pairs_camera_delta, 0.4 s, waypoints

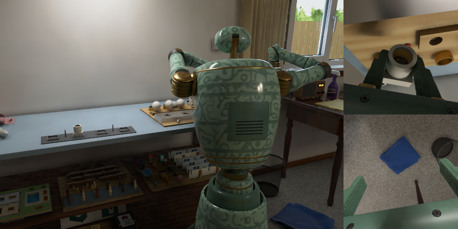R 611 -169 1827, -1 96 28, -30 -27 92, 110. L 232 -107 1898, -27 69 67, -96 -19 -20, 37. Base. Camera 522, 1 -96 -28

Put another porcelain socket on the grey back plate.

R: position x=+0 y=+0 z=+0 | L: position x=+4 y=-17 z=+1 rotation rx=-2.2 ry=+23.1 rz=+21.5 grip=-10 | base forward=+0 left=+0 turn_left=+0.0
